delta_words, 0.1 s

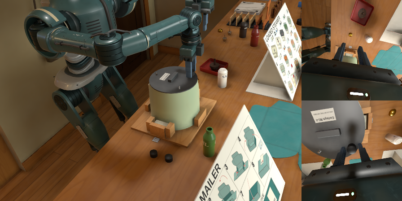R 98 572 932, 0 100 1, 41 -1 91, 38. L 163 506 1182, 0 100 1, 86 0 -51, 38. Base. Camera 761, -6 60 80, 100 10 0

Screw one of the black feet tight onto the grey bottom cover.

R right 0 cw 2 close 38 L right 0 B500500500
